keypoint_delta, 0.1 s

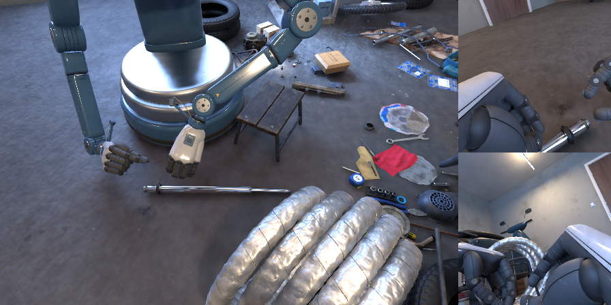R -358 841 674, 95 22 -23, -1 -70 -71, 5, tips 21 46 177, 22 83 177, 9 62 106, -14 57 94, -30 56 85. L -239 868 656, -37 93 0, 17 7 98, 0, tips 21 -65 170, 29 -79 175, 6 -79 175, -18 -83 172, -40 -86 155. Camera 1002, -2 77 64, 100 3 0

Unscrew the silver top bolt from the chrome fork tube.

R500501498500502505500496498t500500499i499503501m500500500r500500500l500500500 L500500500502501509499500492t500513506i501495502m500498503r500502501l501505500
